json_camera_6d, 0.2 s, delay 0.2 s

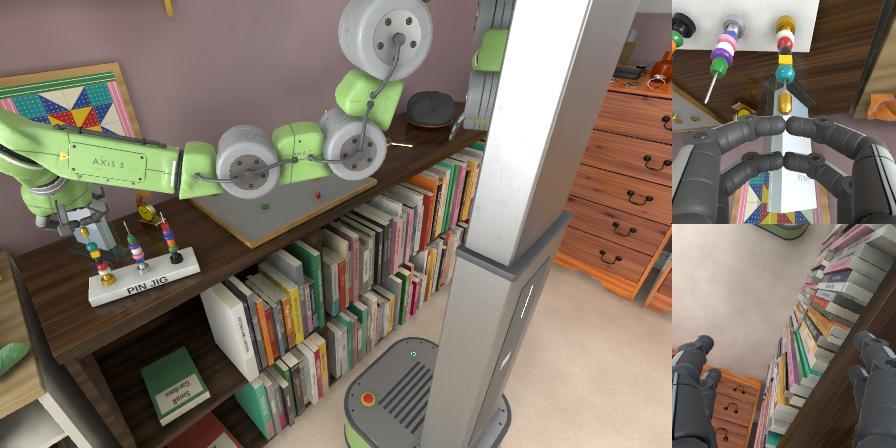R 481 -301 1270, 3 83 55, -93 -18 32, 126, tips 18 -74 147, 18 74 147, -18 74 147, -18 -74 147. L -505 -15 718, -28 37 89, -87 28 -39, 0, tips 18 8 131, 18 -6 131, -18 -7 131, -18 7 131. Base. Camera 549, -3 -83 -55
{"right": {"position": [0.481, -0.301, 1.270], "rotation": [-0.367, 0.526, -0.767, -0.930, -0.178, 0.322], "gripper": 0.126, "thumb": [0.018, -0.074, 0.147], "index": [0.018, 0.074, 0.147], "middle": [-0.018, 0.074, 0.147], "ring": [-0.018, -0.074, 0.147]}, "left": {"position": [-0.505, -0.015, 0.718], "rotation": [0.398, 0.883, -0.247, -0.875, 0.285, -0.392], "gripper": 0.000, "thumb": [0.018, 0.008, 0.131], "index": [0.018, -0.006, 0.131], "middle": [-0.018, -0.007, 0.131], "ring": [-0.018, 0.007, 0.131]}, "base": [0.000, 0.000, 0.000]}

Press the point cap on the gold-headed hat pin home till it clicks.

{"right": {"position": [0.481, -0.301, 1.270], "rotation": [-0.367, 0.525, -0.768, -0.930, -0.179, 0.322], "gripper": 0.126, "thumb": [0.018, -0.074, 0.147], "index": [0.018, 0.074, 0.147], "middle": [-0.018, 0.074, 0.147], "ring": [-0.018, -0.074, 0.147]}, "left": {"position": [-0.504, -0.013, 0.719], "rotation": [0.398, 0.883, -0.247, -0.875, 0.284, -0.392], "gripper": 0.000, "thumb": [0.018, 0.005, 0.129], "index": [0.018, -0.001, 0.128], "middle": [-0.018, -0.001, 0.129], "ring": [-0.018, 0.002, 0.129]}, "base": [0.000, 0.000, 0.000]}
